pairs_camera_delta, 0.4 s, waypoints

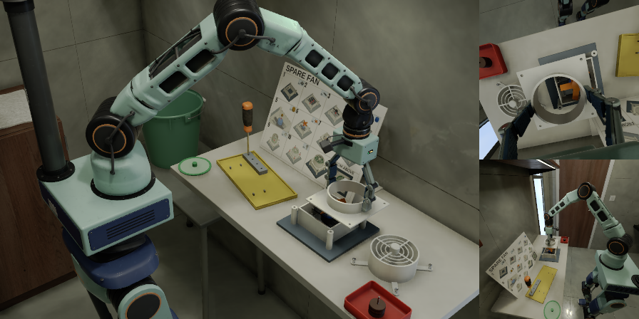R 278 91 1375, 1 85 53, -63 -41 66, 107. Base. Camera 955, 0 -84 -54

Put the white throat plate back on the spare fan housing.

position x=-36 y=-6 z=+39 rotation rx=+0.1 ry=-0.3 rz=+0.4 grip=-10 | base forward=+0 left=+0 turn_left=+0.0
